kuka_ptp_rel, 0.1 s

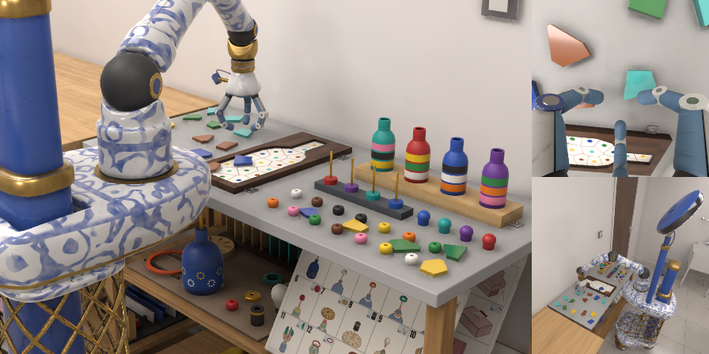R joints -25 57 5 70 -5 54 53, 576 267 33, -1 -1 -100, 92 -38 0, 51, tips 0 -33 135, 29 17 134, -29 17 134. Torso joints 518. Base. Camera -812 -1275 708, 64 67 -36, 72 -69 0

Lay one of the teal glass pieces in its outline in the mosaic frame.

PTP_REL {A1 -0.53, A2 1.48, A3 0.02, A4 -2.96, A5 -0.18, A6 1.48, A7 -0.32}
GRIP(50.7)
